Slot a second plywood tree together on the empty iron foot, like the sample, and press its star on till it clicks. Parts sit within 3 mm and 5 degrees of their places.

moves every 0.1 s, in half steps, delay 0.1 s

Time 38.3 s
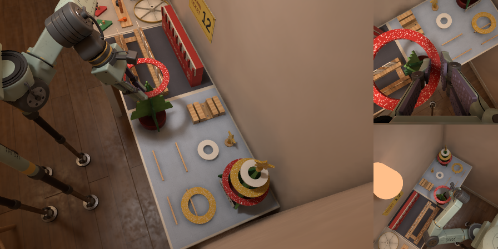C563 R471644349549587495485503401016e419627431

hold
R500500500499500498500
hold
hold
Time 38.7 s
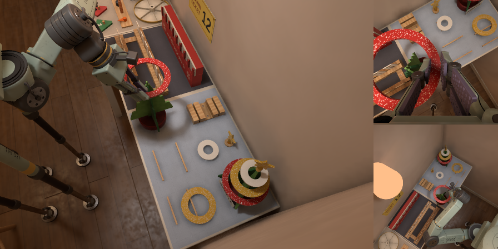C563 R472644349550587496485503401016e419627431

R496512501501510502500
R491526501501518502500
R490544503500520500500
R491558504500516500500
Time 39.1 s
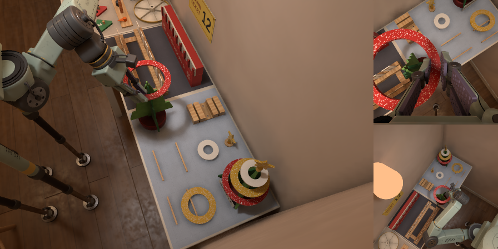C563 R470648349549587491476504403016e419632434

R494576502500510500500
R497588500e499556516
R500592500
R498592501
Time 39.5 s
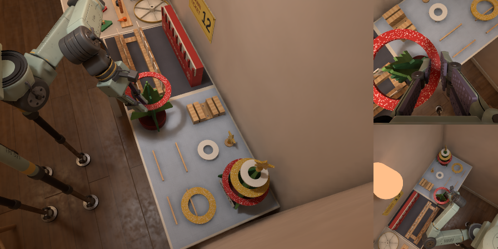C563 R470665349548587489472504404016e418644438

R498586501
R498576501
R500556500
R500540500
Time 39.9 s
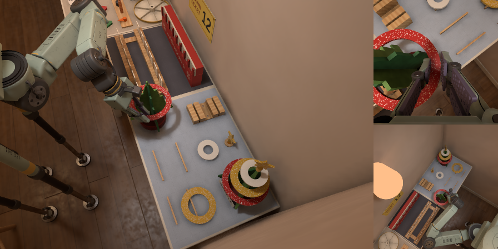C563 R470681349548587489472503404016e416652440

R500528500
R498524501
R497516500
hold
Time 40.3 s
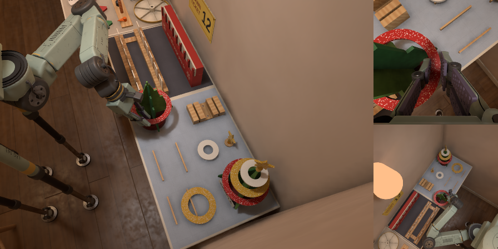C563 R469686349548587489472503404016e416655441

R500500500
hold
R502500499500500500514
R500500500
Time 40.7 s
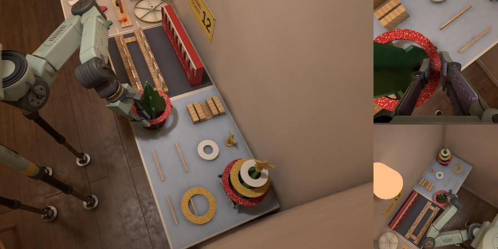C563 R469686349548587489472503404016e416654440

hold
hold
hold
hold
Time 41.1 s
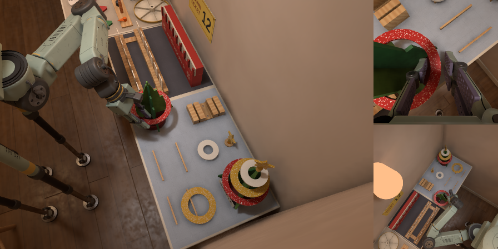C563 R469686349548587489472504404031e416654440

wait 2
R500480500
R502460499
R507460490500498500500
R515474477501494502500
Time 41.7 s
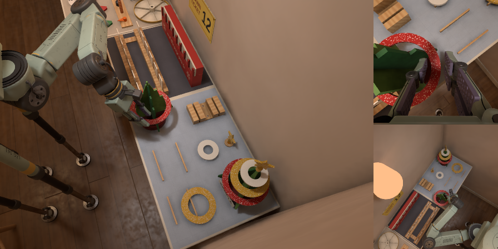C563 R470681349548587489472504404031e417651440

R530486452500486503500e570458453
R542494428500478503500e595448427
R552500411500474503500e608446403
R559502404501472502500
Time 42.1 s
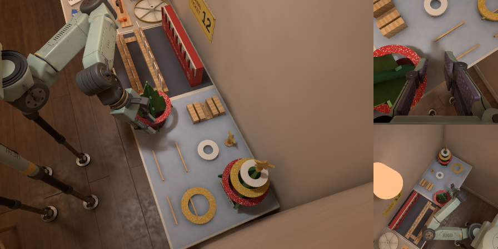C563 R478679336547588496486503401031e435641426

R559502404500470503500
R558502402500470503500
R557504401498472504500
R557506401498472504500
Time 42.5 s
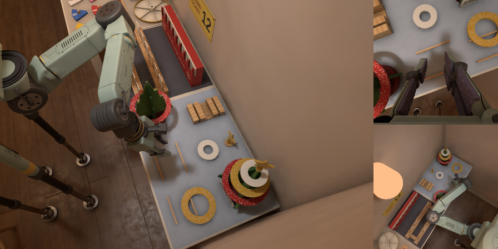C563 R488679318545589505504503400031e448634408

R558506402498472504500
R560506401496474505500e544506380
R556512403494476509500e536516386
R555518402492478513500e530526387
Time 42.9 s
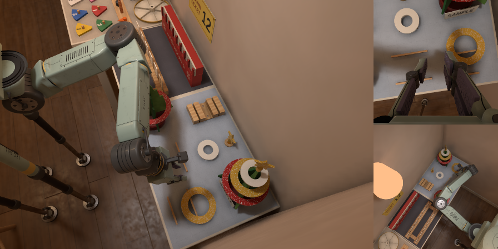C563 R502681295537592512525502403031e462633376

R553526406493478510500
R554536407493476507500
R551540417495476506500
R549540424495476503500
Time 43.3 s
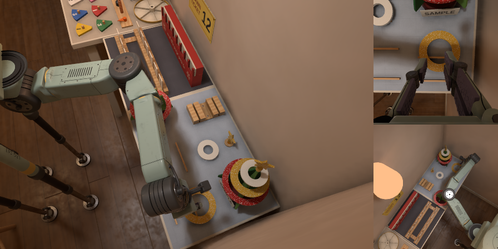C563 R513687277528595514541501409031e465638353

R537532442497482502500
R525524460497488500500
R513512481
hold
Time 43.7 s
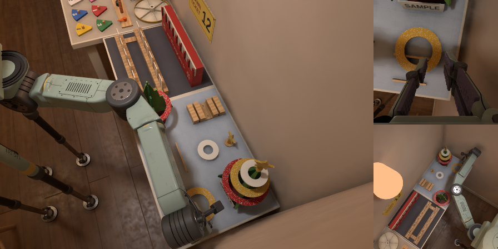C563 R518692268525595515550501413031e464642339

hold
hold
R505520504500500500507
R510540507502500499500
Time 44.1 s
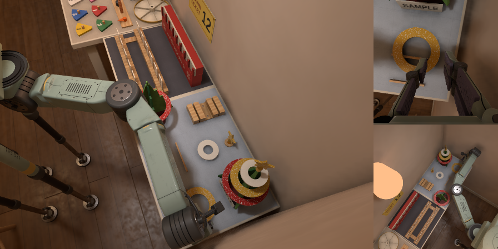C563 R518693268526595515550500413031e464643340

R514552510
R513548508
R510542507
R510538507
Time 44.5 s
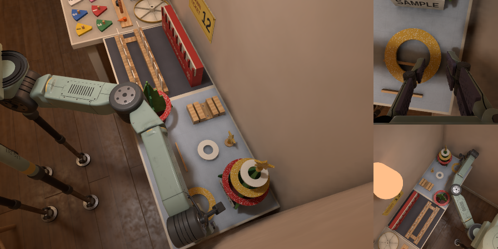C563 R521703270526595516550501413038e465647341

R509530506
R508522504
R504512502
hold
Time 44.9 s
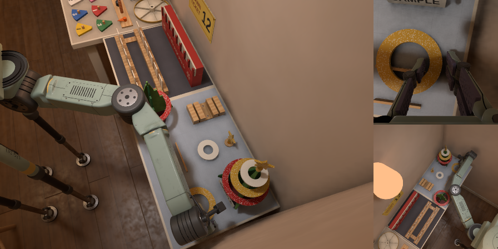C563 R522707270526595516550500413038e465650341

hold
hold
R500500500500500500462
hold
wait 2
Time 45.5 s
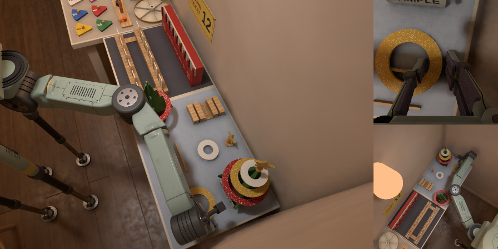C563 R522708271527595516550500413030e465650342

hold
hold
hold
hold
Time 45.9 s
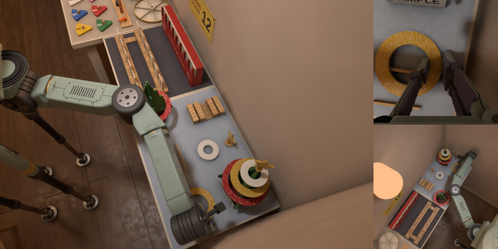C563 R522708270527595516550500413022e465650342

hold
hold
hold
hold
R498478501
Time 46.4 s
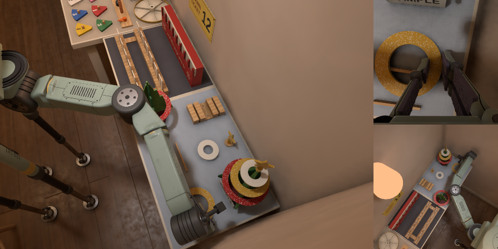C563 R522708270527595516550500413022e465650342

R493454505
R483432517500504497500
R470420531502508496500
R460414543502512496500
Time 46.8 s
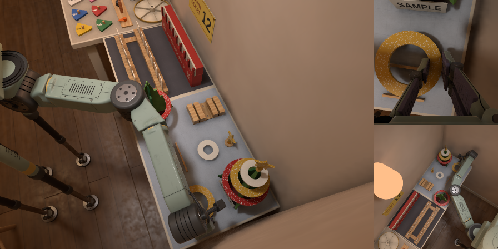C563 R521700272528595515549500413022e465646344

R453412551502514496500
R450410560504516495500
R450414565504518495500
R451418569502518496500e482460584
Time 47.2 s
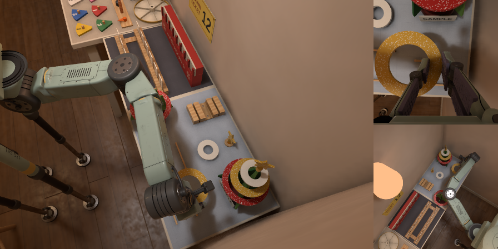C563 R511680284534593513538499408022e463632364

R451422572503518498500
R451424576503518498500
R453428578502520499500
R453432585500520497500
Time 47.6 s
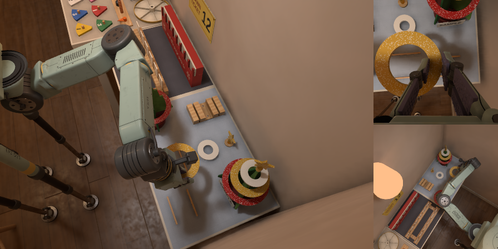C563 R501664298539592509525499403022e457625382

R454438587500520500500
R453444590500520500500e459498591
R453450592501520502500e456508590
R450456599501520502500e451516594
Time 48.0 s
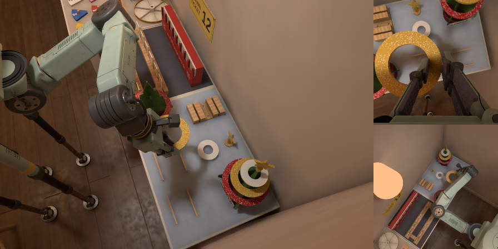C563 R491651316541591503511498401022e448624401

R452462601500520503500e445518591
R450470602500518503500e425508595
R447480602501518504500e414506593
R449488593501516504500e406502585
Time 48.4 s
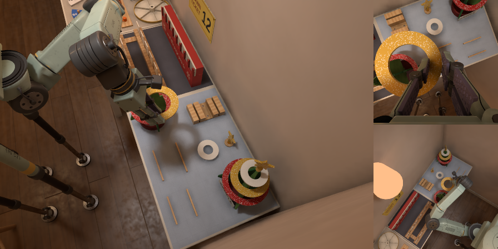C563 R480644337541591497497498400022e434626421

R451496586500514503500e413514574
R463502566501510502500e426512555
R474504546501508502500e439504539
R487504524e461496521
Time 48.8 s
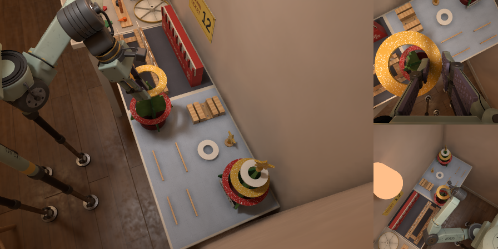C563 R471644352540592493488498401022e418628433

R496500508
hold
hold
hold
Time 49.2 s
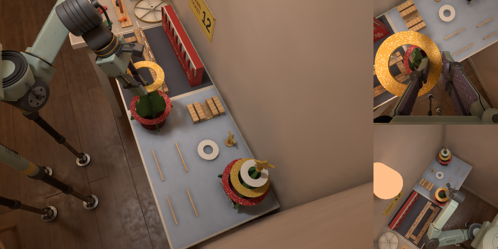C563 R470644354539592493487498401022e416627434

R498512501499508498500
R498524501499516498500
R498540501499520498500
R497554500500518500500
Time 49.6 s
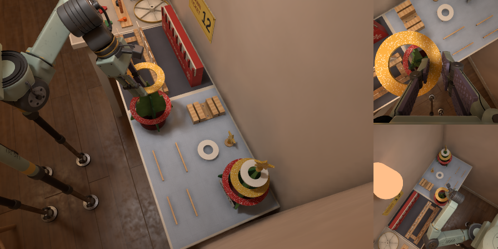C563 R470646354539591491482498402022e416630435

R497570500
R498582501500504500500
R500578500
R500568500
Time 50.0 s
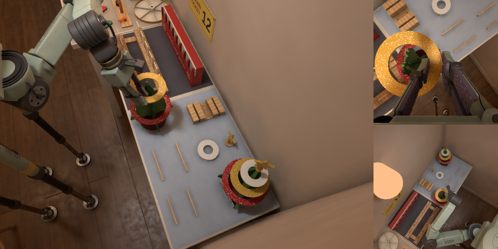C563 R470662354539591487473498404022e414642439

R500550500e500534507
R500536500
R500526500
R498522501
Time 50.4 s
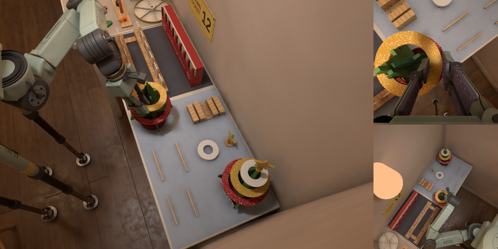C563 R470672354539591487473498404022e414648441

R498514501
hold
hold
R500502500500500503510
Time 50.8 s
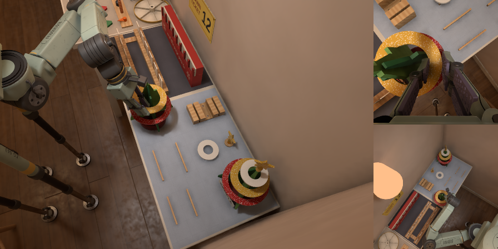C563 R470674354539591487473498404022e414649441

R500502500498500501507
R502500499500500500500
hold
hold
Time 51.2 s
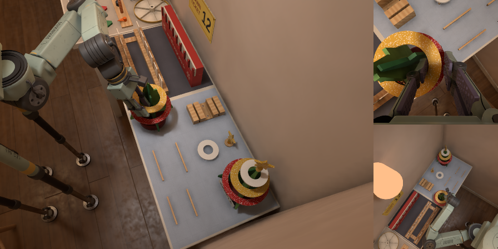C563 R470674354538591487473498404029e414649441

hold
R500482500
R499462498
R497450490
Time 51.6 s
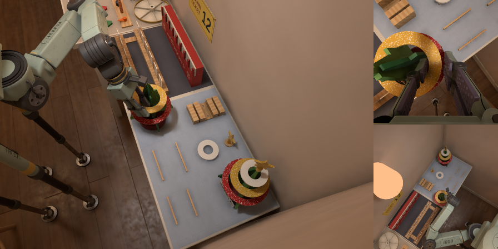C563 R470672354538591487473498404029e414647440

R494452482
R503462480500504500500
R516480481500510500500
R543502477500522500500
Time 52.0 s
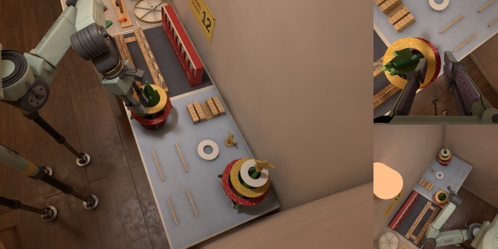C563 R470663351538591487472498404029e418641437

R566514468500534500500
R583526465500544500500
R593532465500550500500
R597538468500552497500
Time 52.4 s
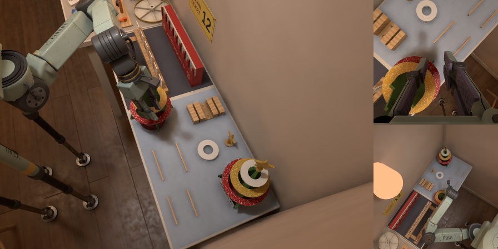C563 R484667345533592478448498414029e429648432

R596540469500554497500e560554460
R596544473500556497500e556550458
R595550481499556496500e549546458
R595558491499558496500e546542457
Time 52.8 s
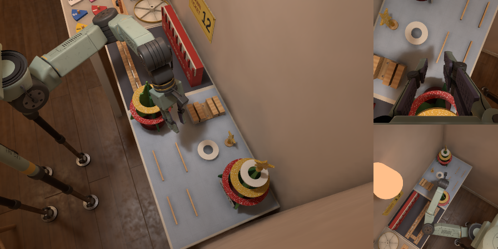C563 R503675339522592467420498440029e441657423

R589562498498558497500e540542457
R580560502497554495500e537534456
R568556503497548495500e536528454
R554542503499536496500e530520459
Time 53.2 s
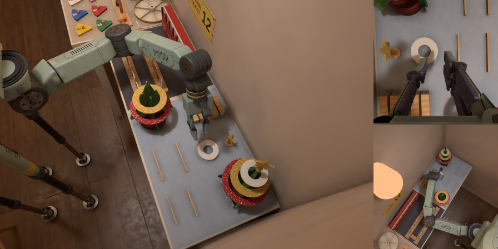C563 R519686338510591460404498472029e447663416

R538530502500526497500e521512468
R518514502e510502486
hold
hold
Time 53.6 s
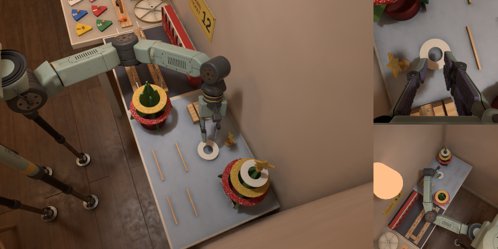C563 R527692339503591458400499491029e452666409

hold
hold
hold
R502508496500502500540
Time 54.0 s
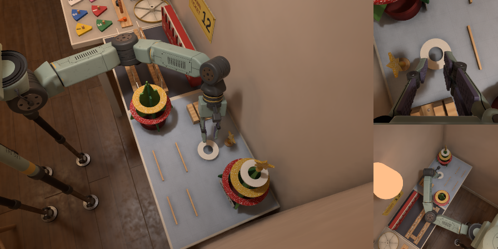C563 R527692339504591458400500491029e452665410

R501516492500502500540
R500520490500500500540
R499520491500500500540
R501518492500500500540
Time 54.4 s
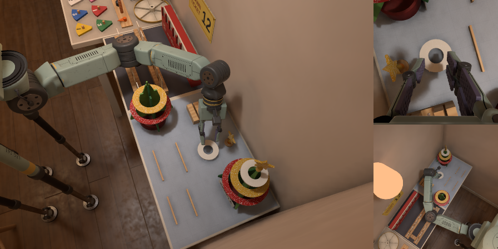C563 R527696337503591458400500492047e452667409

R500518490500500500540
R500518490500500500540
R500520490
R501520492
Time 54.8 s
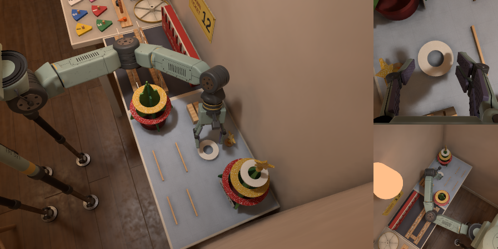C563 R528700335503591458400500492083e453669408

R501520492
R500518490
R500518490
R501518492
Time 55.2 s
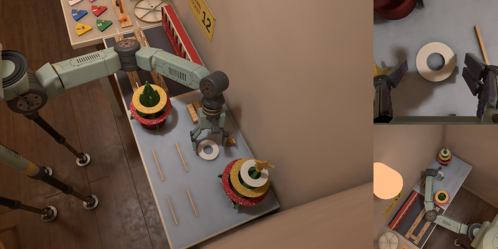C563 R528703333503591458400500492096e453671407

R501520492
R500520493
R500520493
R501512494
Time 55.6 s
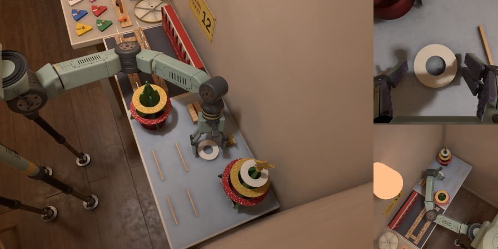C563 R528708332503591458400500492096e453673407

hold
hold
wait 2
R500500500500500500460
R500500500500500500460
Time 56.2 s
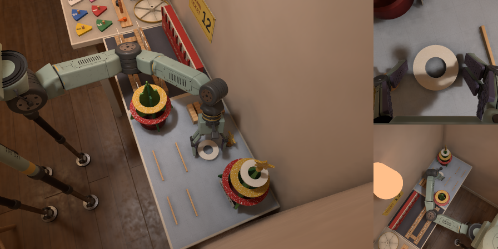C563 R528708331503591458400500492096e453673406

R500500500500500500460
R500500500500500500460
R500500500500500500460
R500500500500500500490
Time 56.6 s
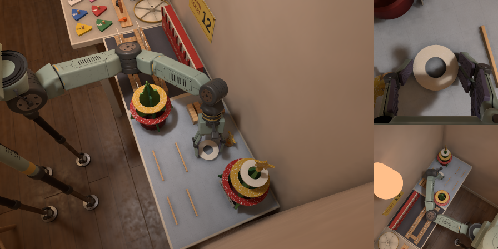C563 R528708331503591458400500492078e453673406

R500500500500500500490
R500500500500500500490
hold
hold
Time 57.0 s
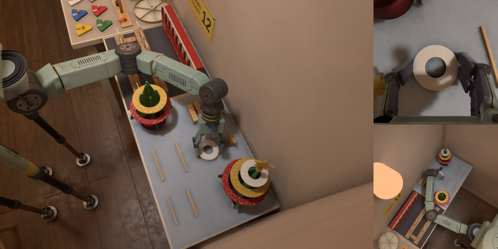C563 R528708331503591458400500492077e453673406

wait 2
R498480501500498500500
R495458503500496500500
R484434512500486500500
R471426518500474500500
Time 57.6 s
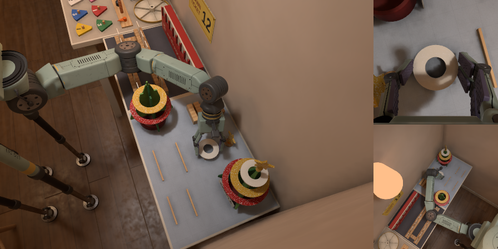C563 R528704331504591458400500490077e453671407

R463416527499466498500
R457412529498462501500
R453408531498462501500e471462543
R452406532498462501500
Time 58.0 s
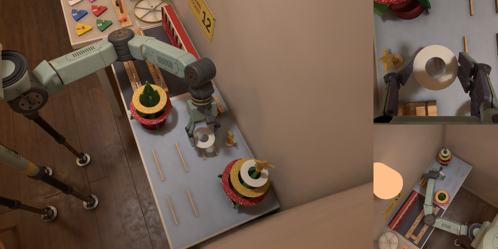C563 R519685337515590460406500465077e446662418

R451406535498462501500
R448406537500460503500
R445408539501462502500
R442408539501462502500
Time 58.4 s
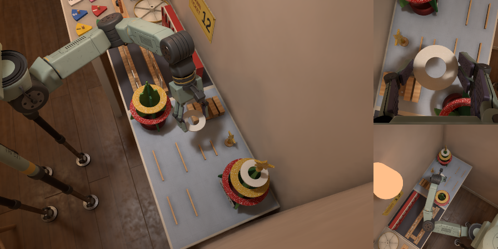C563 R509666344526590465420500441077e438651425

R437414543501464502500
R431422544500466500500
R423436550500464500500
R415452553500464503500e434468535
